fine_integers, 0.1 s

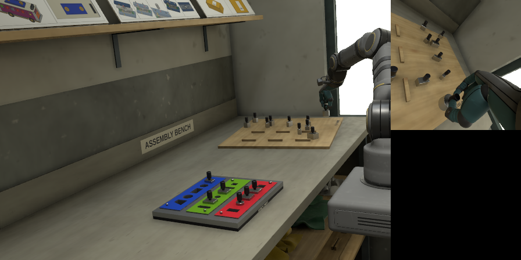R 367 -518 91, 2 -2 -100, 64 -77 3, 2, tips 14 27 91, 15 48 92, 6 36 55. Base. Camera -129 1218 433, 52 -83 -21, -85 -51 -10
36691,-51815,9087,29278,10577,153,243,1442,2697,9053,1532,4767,9200,561,3632,5517,0,0,0

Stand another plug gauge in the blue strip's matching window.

37900,-44425,10317,29302,10591,137,0,1537,3308,8792,1639,4249,8919,560,3681,5411,0,8,0
